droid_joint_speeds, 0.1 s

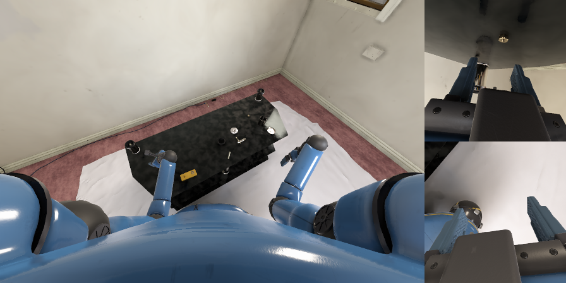R joints 35 9 101 0 -110 -35, 410 -450 570, 0 0 -100, 0 -100 0, 94. L joints 1 -3 90 -44 -72 -103, 467 369 493, 26 66 -70, -93 36 0, 54. Torso joints 407. Base. Head 0 58. Camera 98 0 1318, 52 0 -85, 0 -100 0

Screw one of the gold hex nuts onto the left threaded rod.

[0.00, 0.00, 0.00, 0.00, 0.00, 0.00, 0.00, -0.03, -0.02, 0.01, -0.01, -0.02, 0.03, 0.43, 0.000, 0.000, 0.000, 0.00, 0.00, 0.00]
